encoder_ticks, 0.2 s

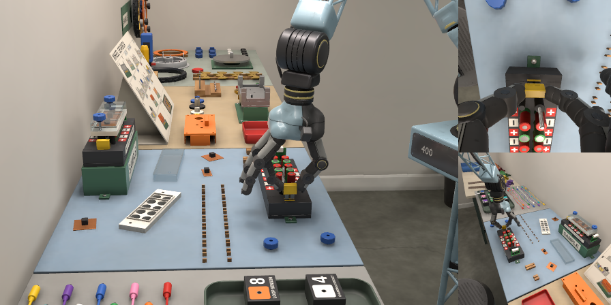R joints 72 33 69 136 -52 41 56, 490 -105 79, 4 -2 -100, 94 -35 5, 22, tips 0 -23 175, 30 95 176, 0 22 177, -30 95 176. Torso joints 477. Camera 1043 862 558, -37 -86 -35, -92 39 0
2870,2421,2836,3598,1455,2512,2691,22,0,-23,175,30,95,176,0,22,177,-30,95,176,477

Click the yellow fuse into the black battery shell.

2868,2421,2833,3599,1452,2510,2692,7,0,6,161,30,95,176,0,-23,152,-30,95,176,477
